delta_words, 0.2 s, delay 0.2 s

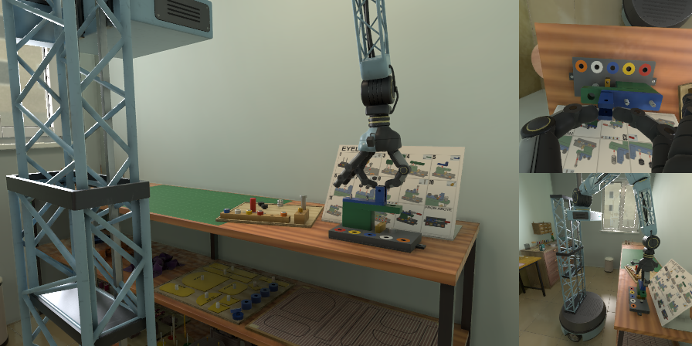R 355 176 1048, 5 100 -3, -81 6 59, 21, tips 0 -24 157, 30 124 157, 0 21 160, -30 124 157. Base. Camera 332, 0 12 99, 100 1 0

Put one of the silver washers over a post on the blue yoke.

R left 34 up 42 away 43 cw 11 close 3t500501500i500500500m500498499r500501500
